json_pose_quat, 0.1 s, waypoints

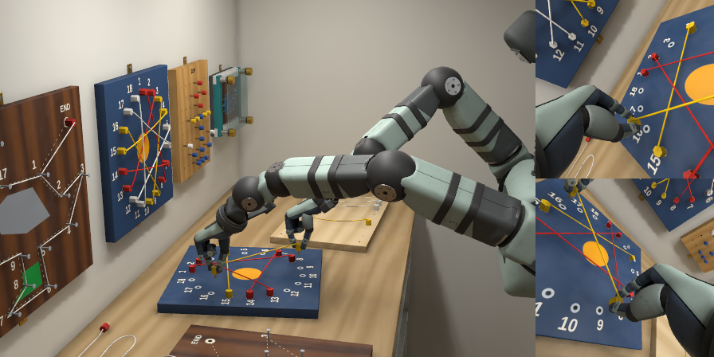R 564 -45 904, 3 1 -100, 97 -25 2, 2, tips 12 28 105, 13 48 106, 6 38 53, -8 36 48. L 712 115 902, 0 -2 -100, -97 25 0, 2, tips 12 -29 105, 13 -49 106, 5 -38 52, -8 -36 47. Base. Camera 283 1433 1482, 22 -94 -27, -97 -23 -1
{"right": {"position": [0.564, -0.045, 0.904], "rotation": [0.004, 0.789, 0.614, 0.014], "gripper": 0.002, "thumb": [0.012, 0.028, 0.105], "index": [0.013, 0.048, 0.106], "middle": [0.006, 0.038, 0.053], "ring": [-0.008, 0.036, 0.048]}, "left": {"position": [0.712, 0.115, 0.902], "rotation": [0.007, 0.611, -0.791, 0.006], "gripper": 0.002, "thumb": [0.012, -0.029, 0.105], "index": [0.013, -0.049, 0.106], "middle": [0.005, -0.038, 0.052], "ring": [-0.008, -0.036, 0.047]}, "base": [0.000, 0.000, 0.000]}

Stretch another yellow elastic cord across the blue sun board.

{"right": {"position": [0.559, -0.049, 0.883], "rotation": [0.001, 0.787, 0.617, 0.025], "gripper": 0.000, "thumb": [0.013, 0.043, 0.100], "index": [0.015, 0.034, 0.101], "ring": [-0.008, 0.035, 0.048]}, "left": {"position": [0.716, 0.121, 0.883], "rotation": [0.015, 0.615, -0.788, 0.017], "gripper": 0.000, "thumb": [0.014, -0.047, 0.099], "index": [0.016, -0.031, 0.100], "ring": [-0.008, -0.035, 0.047]}, "base": [0.000, 0.000, -0.001]}
